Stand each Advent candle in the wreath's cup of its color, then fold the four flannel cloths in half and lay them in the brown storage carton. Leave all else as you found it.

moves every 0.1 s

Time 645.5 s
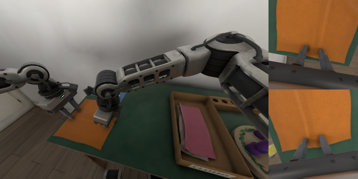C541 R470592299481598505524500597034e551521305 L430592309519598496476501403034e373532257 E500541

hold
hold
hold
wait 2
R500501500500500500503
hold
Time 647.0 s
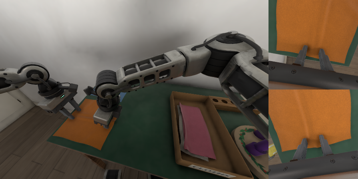C541 R470592299481598505524500597034e551521305 L430592309519598496476501403034e373532257 E500541

hold
R500501500500500500497
hold
hold
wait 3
R500501500500500500503
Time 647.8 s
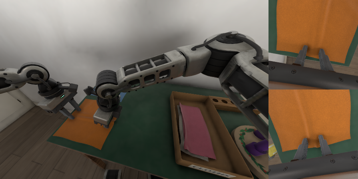C541 R470592299481598505524500597033e551521305 L430592309519598496476501403034e373532257 E500541

hold
R500501500500500500497
hold
hold
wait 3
R500501500500500500503
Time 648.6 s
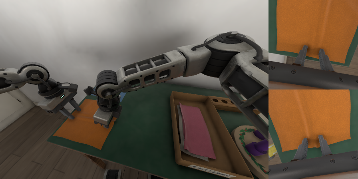C541 R470592299481598505524500597031e551521305 L430592309519598496476501403034e373532257 E500541

hold
hold
R500501500500500499497
hold
R500501500500500500500
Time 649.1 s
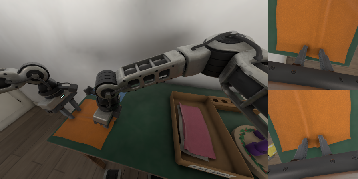C541 R470592299481598505524500597031e550521305 L430592309519598496476501403034e373532257 E500541

hold
R500501500500500500496 L500501500500500500493
hold
R500501500500500500497
hold
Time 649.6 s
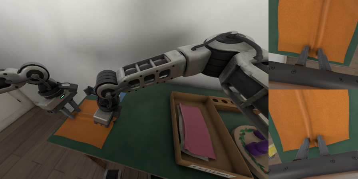C541 R470592299481598505524500597025e551521305 L430592309519598496476501403027e373532257 E500541

R500501500500500500496 L500501500500500500494
hold
R500501500500500500497 L500501500500500500497
hold
R500501501500500500496 L500501500500500500496
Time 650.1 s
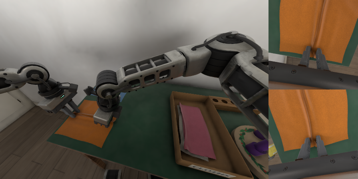C541 R470592299481598505524500597014e551521305 L430592309519598496476501403014e373532257 E500541

hold
R500501500500500500497 L500501500499500500497
hold
R500501500500500499497 L500502500500500500497
hold
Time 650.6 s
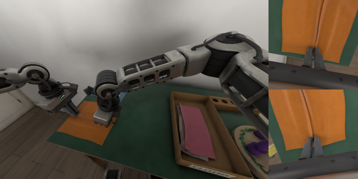C541 R470592299481598505524500597007e551522305 L430592309519598496476501403007e373532257 E500541

R500501500500500500500
hold
R500501500500500500497 L499501500500500500495
hold
hold
hold
